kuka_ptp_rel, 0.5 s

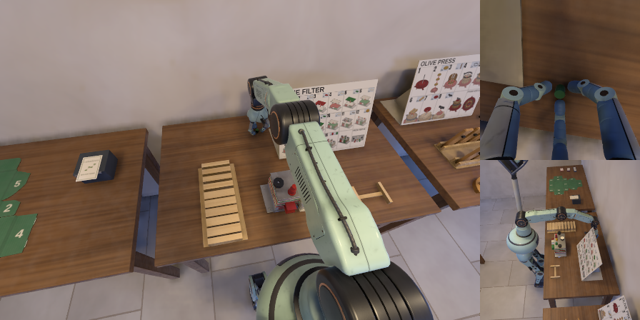R joints -1 74 38 -4 62 -67, 691 -5 19, 1 -6 -100, 34 94 -5, 29, tips 0 -23 147, 20 11 146, -20 11 146. Torso joints 314. Base. Head -10 56. Camera 39 198 754, 55 -10 -83, -17 -98 0

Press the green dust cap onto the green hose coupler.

GRIP(12.9)
SET_thumb({thumb_x 0.0, thumb_y 6.8, thumb_z 0.0})
SET_index({index_x -4.9, index_y -2.5, index_z 0.1})
SET_middle({middle_x 4.9, middle_y -2.5, middle_z 0.1})
